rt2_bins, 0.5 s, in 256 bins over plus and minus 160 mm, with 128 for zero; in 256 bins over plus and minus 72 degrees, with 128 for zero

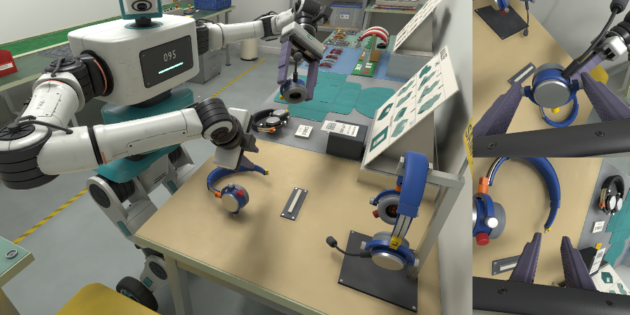R 429 -46 139, -5 67 -74, -11 73 67, 32. L 467 129 275, 23 -75 -62, -52 -63 58, 95. Base. Camera 746 -636 592, -43 71 -56, 86 52 -1

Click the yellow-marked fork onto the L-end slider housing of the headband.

0 124 161 114 82 124 87 191 146 212 162 140 134 141 144 128 128 128
